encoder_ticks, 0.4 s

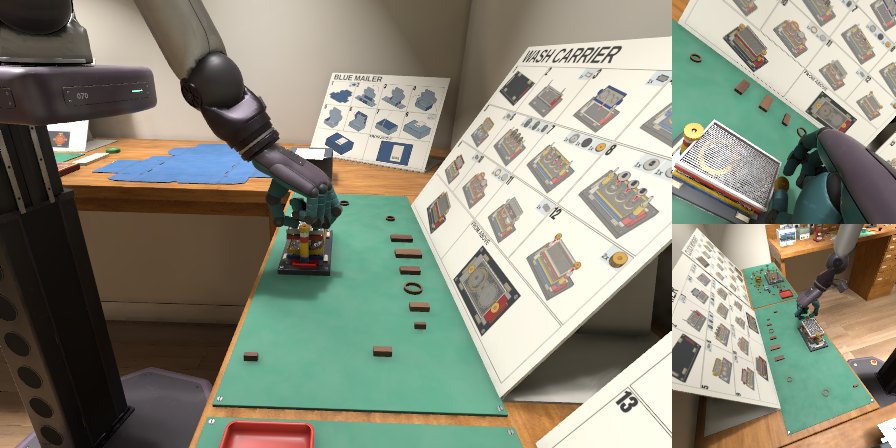R joints 35 54 25 114 -2 -17 -34, 525 -51 948, 0 0 -100, 99 17 0, 8, tips 19 31 106, 18 64 108, 6 44 72, -10 40 64, -22 40 58. Torso joints 855. Base. Camera 690 -547 1186, -21 89 -39, 97 24 3
2447,2666,2331,3345,2030,1851,1663,8,19,31,106,18,64,108,6,44,72,-10,40,64,-22,40,58,855,0,0,2048

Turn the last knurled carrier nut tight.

2447,2666,2330,3345,2030,1851,1663,3,7,35,106,29,58,107,6,44,72,-10,40,64,-21,40,58,855,0,0,2048
